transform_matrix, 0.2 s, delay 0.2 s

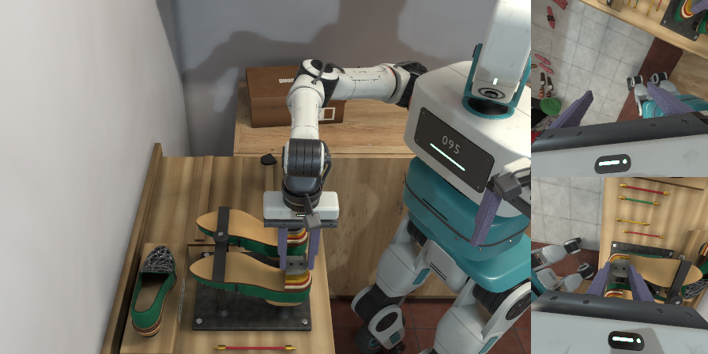R 524 15 1054, 0 0 -100, 87 -50 0, 42. L 322 301 1220, 0 0 -100, 0 -100 0, 128. Camera 908 565 1857, -37 -65 -66, -87 49 0
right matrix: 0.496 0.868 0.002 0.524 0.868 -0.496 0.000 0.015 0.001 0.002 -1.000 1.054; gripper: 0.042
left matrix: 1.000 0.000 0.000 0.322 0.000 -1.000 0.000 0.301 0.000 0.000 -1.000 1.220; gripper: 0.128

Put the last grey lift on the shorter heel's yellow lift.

right matrix: 0.488 0.873 0.002 0.524 0.873 -0.488 -0.001 0.015 0.000 0.002 -1.000 1.043; gripper: 0.033
